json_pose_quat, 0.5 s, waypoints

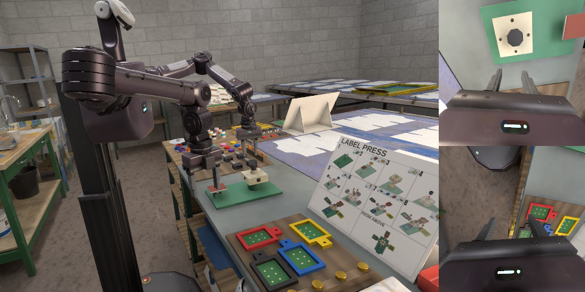R 354 -290 210, 0 0 -100, 82 58 0, 70. L 531 158 157, 0 0 -100, -100 -8 0, 42. Base. Camera 429 -1051 575, -3 96 -29, 100 0 -9
{"right": {"position": [0.354, -0.290, 0.210], "rotation": [0.000, -0.461, -0.887, 0.000], "gripper": 0.070}, "left": {"position": [0.531, 0.158, 0.157], "rotation": [0.001, 0.735, -0.678, 0.000], "gripper": 0.042}, "base": [0.000, 0.000, 0.000]}

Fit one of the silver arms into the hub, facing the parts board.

{"right": {"position": [0.353, -0.290, 0.211]}, "left": {"position": [0.521, 0.266, 0.134], "rotation": [0.001, 0.966, -0.259, 0.001], "gripper": 0.036}}
